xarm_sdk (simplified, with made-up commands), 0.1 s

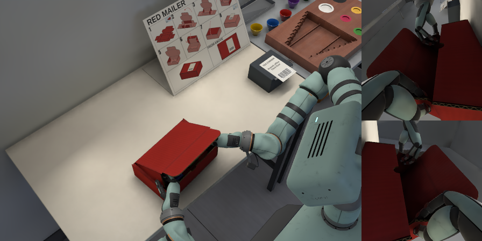R 491 -101 101, 89 12 -45, 22 74 64, 0, tips 8 33 103, 18 38 103, 1 49 105. L 489 99 95, 92 -10 -39, -18 76 -63, 0, tips 11 -34 103, 17 -41 104, 6 -50 105. Base. Camera 55 438 1116, 42 -42 -80, -72 -70 -1
right.set_servo_cartesian([490.8, -101.3, 101.2, 124.9, 38.9, 121.6])
right.set_gripper_position(0)
right.move_thumb(8.3, 32.8, 102.8)
right.move_index(17.8, 38.2, 102.5)
right.move_middle(1.4, 49.2, 105.2)
left.set_servo_cartesian([488.7, 99.4, 95.1, -121.8, 42.3, -119.0])
left.set_gripper_position(0)
left.move_thumb(10.6, -33.8, 102.6)
left.move_index(17.2, -40.7, 103.7)
left.move_middle(5.9, -50.4, 105.4)
base.move(0.0, 0.0, 0.0)

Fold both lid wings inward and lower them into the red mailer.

right.set_servo_cartesian([488.5, -105.1, 92.4, 121.8, 42.4, 119.5])
right.move_thumb(22.4, 56.8, 90.9)
right.move_index(16.0, 29.1, 97.7)
right.move_middle(4.4, 34.2, 97.2)
left.set_servo_cartesian([488.1, 101.1, 91.9, -121.9, 42.7, -119.1])
left.move_thumb(20.5, -54.9, 92.6)
left.move_index(16.2, -26.4, 96.2)
left.move_middle(4.4, -36.3, 98.3)
base.move(0.1, -0.1, 0.0)
